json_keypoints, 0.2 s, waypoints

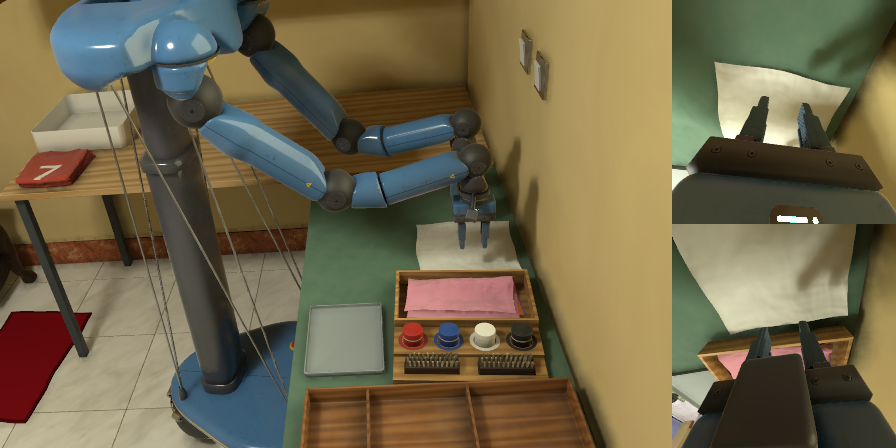R 651 -78 872, 1 1 -100, 99 12 1, 42. L 627 113 872, 0 0 -100, 99 12 -1, 42. Base. Camera 634 -1410 1798, -19 82 -54, 98 17 -9
{"right": {"points": [650.5, -78.9, 991.7, 620.5, -81.8, 871.5, 682.0, -74.1, 871.9]}, "left": {"points": [627.4, 113.2, 991.6, 657.7, 116.7, 871.5, 595.9, 109.2, 871.8]}, "base": [0.0, 0.0, 0.000]}

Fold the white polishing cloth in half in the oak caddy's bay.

{"right": {"points": [651.7, -78.8, 987.3, 621.7, -81.7, 867.0, 683.2, -74.0, 867.5]}, "left": {"points": [627.6, 113.3, 987.2, 657.9, 116.7, 867.1, 596.2, 109.2, 867.4]}, "base": [0.0, -0.1, 0.000]}
